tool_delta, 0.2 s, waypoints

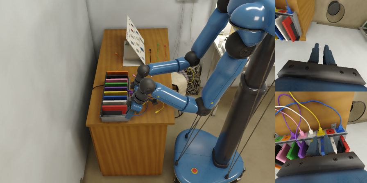R -37 1051 1077, -27 96 -1, 4 0 -100, 21. L -60 890 781, -42 91 2, -5 0 -100, 18. Base. Camera 1915, -1 68 73, 100 1 0

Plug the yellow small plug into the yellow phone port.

R528512490498506485500 L500500500 B500500500
